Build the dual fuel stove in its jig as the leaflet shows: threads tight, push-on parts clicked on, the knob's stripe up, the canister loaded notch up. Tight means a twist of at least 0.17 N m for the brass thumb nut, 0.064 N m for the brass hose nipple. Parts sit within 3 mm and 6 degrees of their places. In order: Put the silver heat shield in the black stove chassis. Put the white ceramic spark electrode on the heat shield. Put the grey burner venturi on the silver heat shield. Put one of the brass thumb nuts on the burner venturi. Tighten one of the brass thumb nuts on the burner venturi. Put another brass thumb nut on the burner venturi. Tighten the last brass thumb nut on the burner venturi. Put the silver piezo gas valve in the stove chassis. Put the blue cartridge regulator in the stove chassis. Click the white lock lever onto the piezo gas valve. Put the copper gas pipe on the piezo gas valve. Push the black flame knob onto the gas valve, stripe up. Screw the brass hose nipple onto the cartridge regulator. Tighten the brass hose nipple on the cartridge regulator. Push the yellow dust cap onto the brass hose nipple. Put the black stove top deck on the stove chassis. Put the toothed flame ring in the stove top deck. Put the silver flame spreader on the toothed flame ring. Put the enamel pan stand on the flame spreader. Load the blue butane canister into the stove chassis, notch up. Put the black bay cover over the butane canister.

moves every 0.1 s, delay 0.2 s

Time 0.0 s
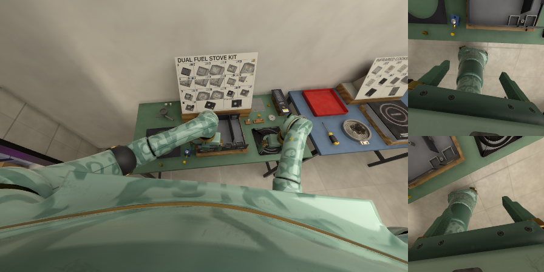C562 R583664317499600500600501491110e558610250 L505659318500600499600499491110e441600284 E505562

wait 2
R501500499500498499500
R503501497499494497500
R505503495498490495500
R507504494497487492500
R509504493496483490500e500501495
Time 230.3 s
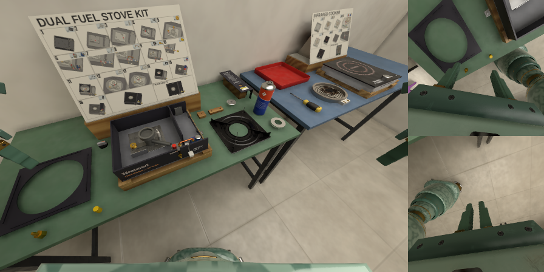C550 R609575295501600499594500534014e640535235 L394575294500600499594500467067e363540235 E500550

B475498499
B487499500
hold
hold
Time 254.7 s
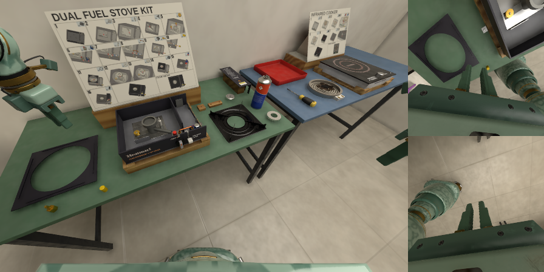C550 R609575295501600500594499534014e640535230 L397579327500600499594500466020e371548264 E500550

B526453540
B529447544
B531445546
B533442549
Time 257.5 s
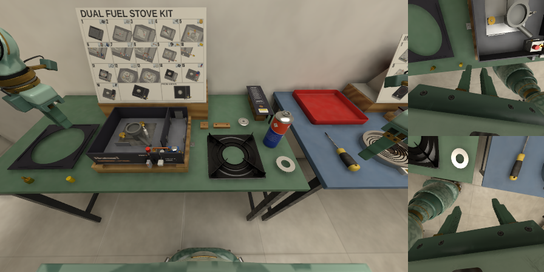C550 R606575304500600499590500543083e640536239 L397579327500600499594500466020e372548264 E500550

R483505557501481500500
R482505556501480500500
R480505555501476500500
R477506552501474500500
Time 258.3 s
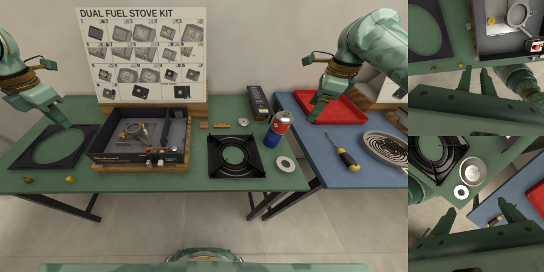C550 R590581347500600498547502588092e621544282 L397579327500600499594500466020e372548264 E500550

R482505509501480500500
R488503505501487500500
R495501501501493500500
hold
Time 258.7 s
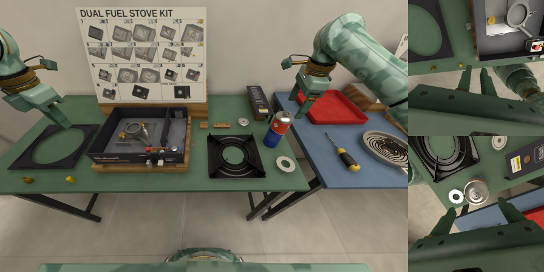C550 R581584353500600499514501599092e612548290 L397579327500600499594500466020e372548264 E500550

R500500499
hold
hold
R499502501500499500500
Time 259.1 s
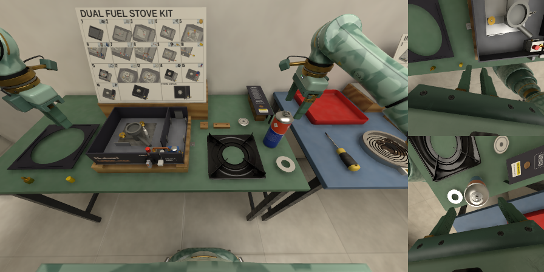C550 R580584353500600499510501600092e611549291 L397579327500600499594500466020e372548264 E500550

R497507501500498500500
R496514502500497500500
R497520502
R498525501500498500500
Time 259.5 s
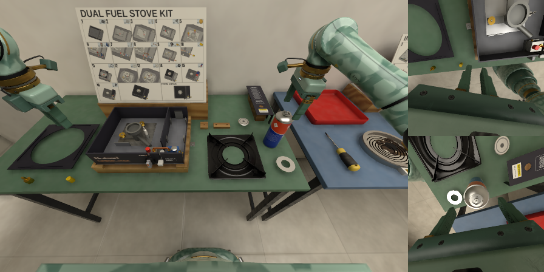C550 R579586354500600499508501600092e610550291 L397579327500600499594500466020e372548264 E500550

R499527500
R499525499
R499519499
R500512500
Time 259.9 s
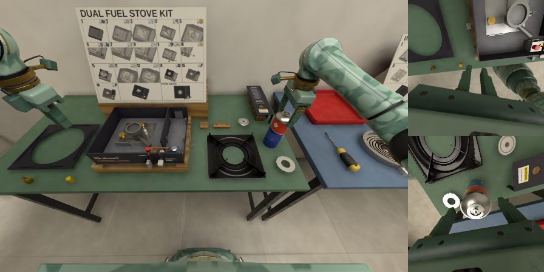C550 R579597354500600499506501600092e609556290 L397579327500600499594500466020e372548264 E500550

R501507500
hold
R500500499
hold
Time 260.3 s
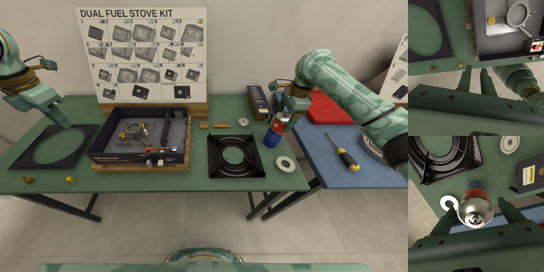C550 R579602354500600499506501600092e608559290 L397579327500600499594500466020e372548264 E500550

hold
R500500499501500500460
R500500500501500500460
R500499500500500500460
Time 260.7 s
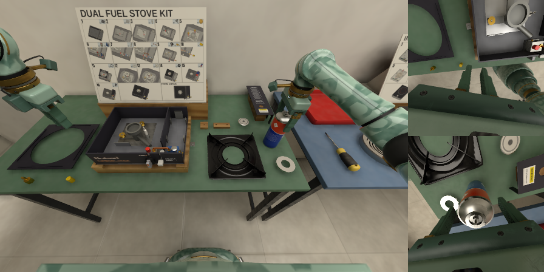C550 R579602354500600499506501600092e608559289 L397579327500600499594500466020e372548264 E500550

R500499500500500500490
R500499499500500500490
R500498499500500500490
R500496499
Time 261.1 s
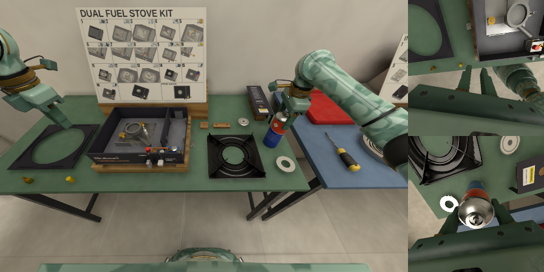C550 R578602354500600500506500600066e608560289 L397579327500600499594500466020e372548264 E500550

R500492500
R500487500
R500482499
R500480499
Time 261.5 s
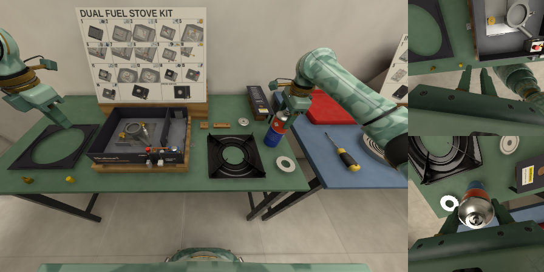C550 R579600354500600499505501600066e608559289 L397579327500600499594500466020e372548264 E500550

R500483499
R500489500
R500495500
hold
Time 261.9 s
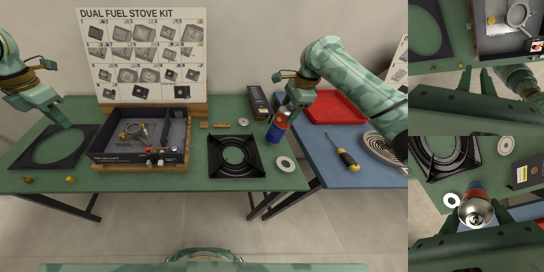C550 R579593354500600499506501600066e609555290 L397579327500600499594500466020e372548264 E500550

hold
R500498500500505500500
R501499500500511500500
R502499501500518500500
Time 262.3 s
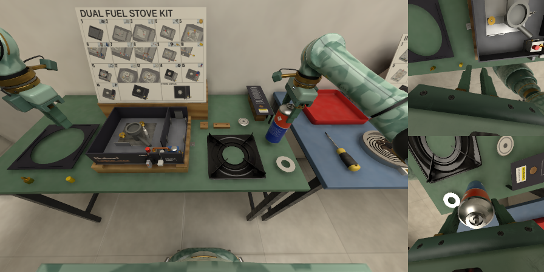C550 R579593354500600499506501600066e609554290 L397579327500600499594500466020e372548264 E500550

R503499502500525500500
R503499503500530500500
R503499503500532500500e499498501
R503500502500533500500
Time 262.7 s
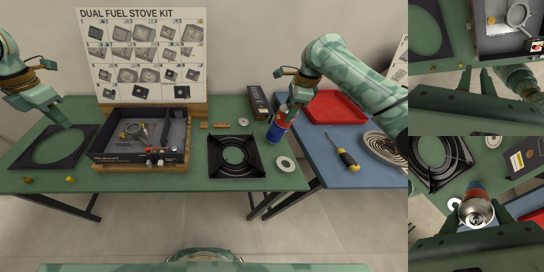C550 R579593355500600499536501593066e609553291 L397579327500600499594500466020e372548264 E500550

R503500502500533500500
R504499503500533499500
R504499503500533500500
R503499503501533500500
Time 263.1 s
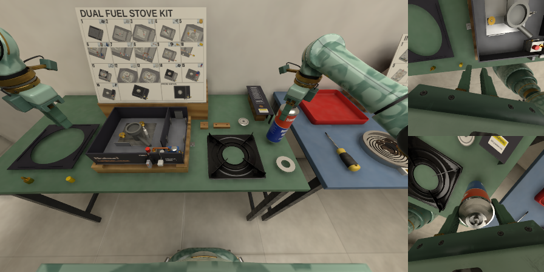C550 R581594357500600499579500561066e609551291 L397579327500600499594500466020e372548264 E500550

R504499503501533500500
R504499503500533500500
R503500503500533500500
R503500503500533500500
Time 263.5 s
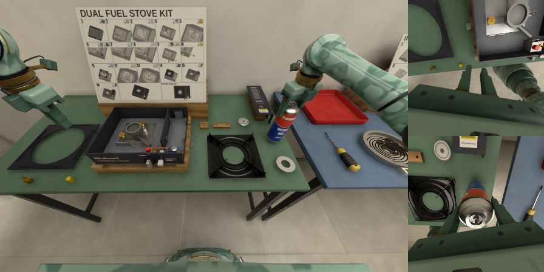C550 R583594358500600499598500518066e609548292 L397579327500600499594500466020e372548264 E500550

R503499503500533500500
R503499502500534500500
R503499503500533500500
R504499502500533500500
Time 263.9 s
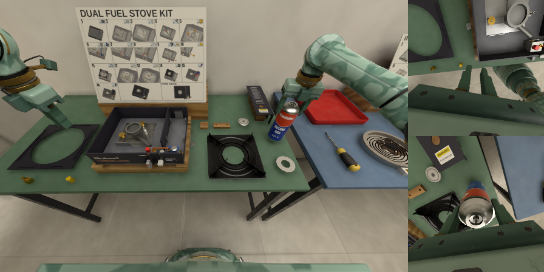C550 R584595360500600499597500475066e609547292 L397579327500600499594500466020e372548264 E500550

R503500503500533500500
R503499503501533500500
R503499503500533500500
R504499502500533500500
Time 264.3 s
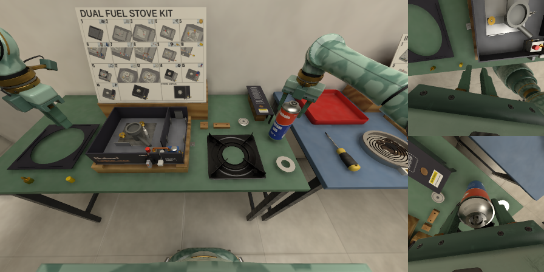C550 R585595361500600499574499432066e608545293 L397579327500600499594500466020e372548264 E500550

R503500503500533500500
R503500503501532500500
R503501502500530500500
R503505502500524499500
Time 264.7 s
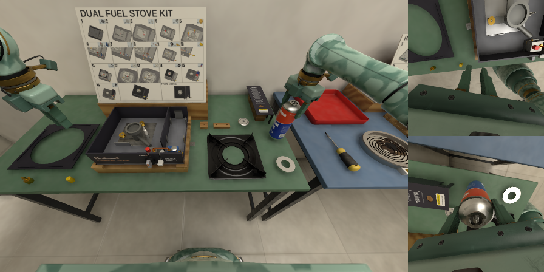C550 R587596363500600499528499404066e608543294 L397579327500600499594500466020e372548264 E500550

R502508501500517499500
R501510500500509500500
R500510499
R500507499500501500500
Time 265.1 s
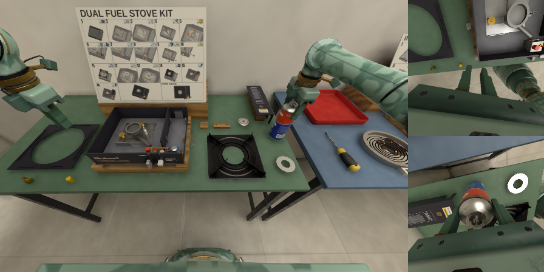C550 R588599364500600499502499400066e607543294 L397579327500600499594500466020e372548264 E500550

R500502500
hold
hold
R500501499500500500526
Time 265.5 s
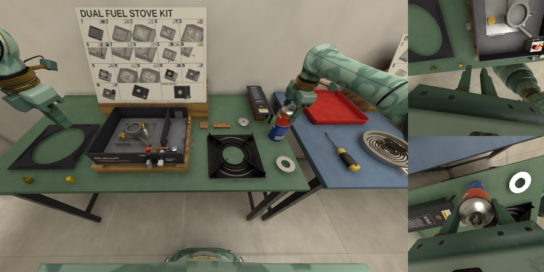C550 R588602364500600499500499400066e607544294 L397579327500600499594500466020e372548264 E500550

hold
hold
hold
R500498500
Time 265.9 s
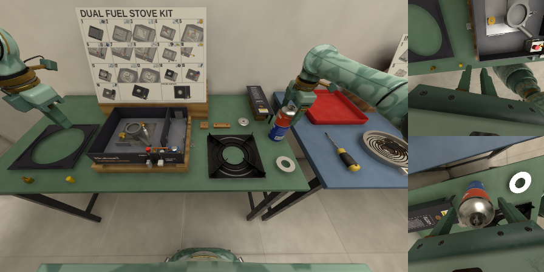C550 R588602364500600499500499400092e607545294 L397579327500600499594500466020e372548264 E500550

R500490500
R500481500
R500470499
R500465499
